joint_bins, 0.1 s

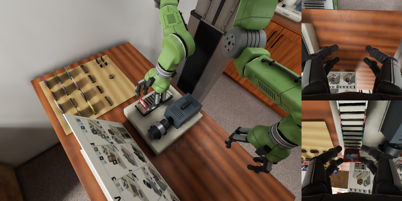R joints -55 -18 51 62 17 -108 -2, 373 83 120, 30 -10 -95, 0 99 -11, 46, tips 19 -31 146, 18 31 146, -18 31 147, -18 -31 146. L joints 54 -23 35 96 53 -139 -91, 259 444 150, 0 0 -100, 0 100 0, 67, tips 18 41 146, 18 -41 146, -18 -41 146, -18 41 146. Torso joints 807. Base. Camera 600 329 623, -39 -39 -83, -78 62 8

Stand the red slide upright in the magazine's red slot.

128 129 127 127 127 129 128 94 128 128 128 128 128 128 128 128 128 128 128 128 128 128 128 128 128 128 128 135 128 128 128 128 128 128 128 128 128 128 128 128 128 128 128 128
